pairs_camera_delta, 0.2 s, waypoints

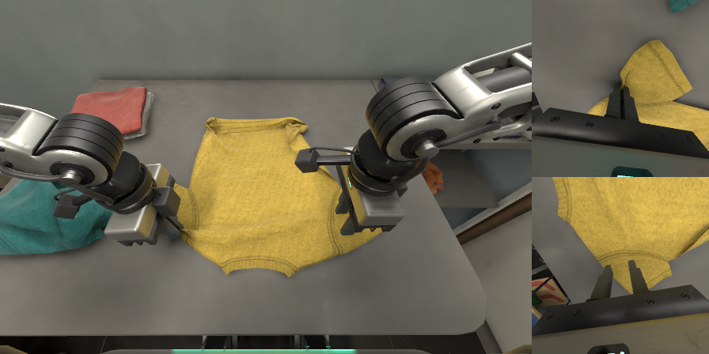R 136 71 376, 1 60 80, -3 -80 60, 29. L -165 96 400, 13 60 79, 0 -80 60, 4. Base. Head 0 53. Camera 1172, 0 -61 -79

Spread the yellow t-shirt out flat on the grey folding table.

R: position x=-8 y=-11 z=+3 rotation rx=+1.3 ry=-4.1 rz=-7.4 grip=+8 | L: position x=+0 y=+0 z=+1 rotation rx=-0.1 ry=+0.0 rz=+0.0 grip=+2 | base forward=+0 left=+0 turn_left=+0.0 | head pan=+0.1 tilt=+0.0
